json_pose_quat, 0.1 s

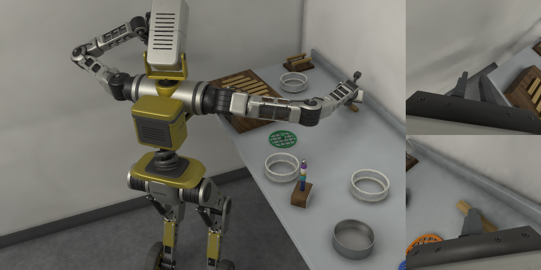R 520 -622 31, 71 0 -71, 0 -100 0, 0. L 442 240 249, 67 -6 -74, -9 -100 0, 26. Base. Camera -1237 -731 1174, 72 34 -61, 37 -92 -8
{"right": {"position": [0.520, -0.622, 0.031], "rotation": [0.001, -0.924, -0.002, -0.382], "gripper": 0.000}, "left": {"position": [0.442, 0.240, 0.249], "rotation": [0.016, 0.932, -0.040, 0.359], "gripper": 0.026}, "base": [0.000, 0.000, 0.000]}

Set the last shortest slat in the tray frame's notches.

{"right": {"position": [0.516, -0.617, 0.028]}}
